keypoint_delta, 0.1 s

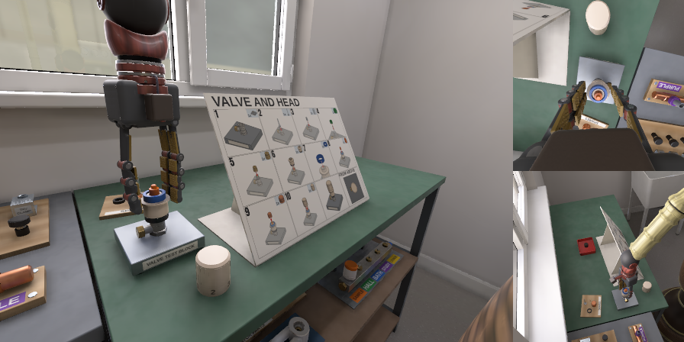R -166 168 363, 0 100 0, -58 0 -81, 53. Base. Camera 1046, 1 31 95, 100 -4 0

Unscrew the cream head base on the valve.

R500500500490500485510500515 B500500500
